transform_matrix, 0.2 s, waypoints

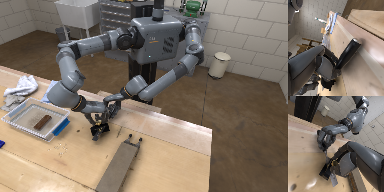R 427 -472 986, 9 0 -100, -8 100 -1, 22, tips 17 25 123, 25 64 125, 6 64 125, -13 42 56. L 360 -409 930, 35 -41 -84, 63 77 -10, 15, tips 17 -29 123, 25 -62 125, 6 -60 124, -14 -42 57. Camera 929 -513 1570, -66 34 -67, 42 91 5
right matrix: -0.992 -0.078 0.095 0.427 -0.078 0.997 -0.002 -0.472 -0.094 -0.010 -0.995 0.986; gripper: 0.022; thumb: 0.017 0.025 0.123; index: 0.025 0.064 0.125; middle: 0.006 0.064 0.125; ring: -0.013 0.042 0.056
left matrix: -0.689 0.632 0.354 0.360 0.496 0.768 -0.405 -0.409 -0.528 -0.103 -0.843 0.930; gripper: 0.015; thumb: 0.017 -0.029 0.123; index: 0.025 -0.062 0.125; middle: 0.006 -0.060 0.124; ring: -0.014 -0.042 0.057

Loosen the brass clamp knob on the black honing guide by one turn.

right matrix: -0.970 0.223 0.095 0.428 0.223 0.975 -0.002 -0.471 -0.093 0.019 -0.995 0.985; gripper: 0.034; thumb: 0.017 0.020 0.123; index: 0.026 0.071 0.125; middle: 0.006 0.072 0.124; ring: -0.013 0.040 0.061
left matrix: -0.691 0.631 0.353 0.360 0.496 0.768 -0.405 -0.409 -0.527 -0.105 -0.844 0.929; gripper: 0.000; thumb: 0.022 -0.057 0.113; index: 0.024 -0.044 0.118; middle: 0.006 -0.050 0.120; ring: -0.013 -0.042 0.057
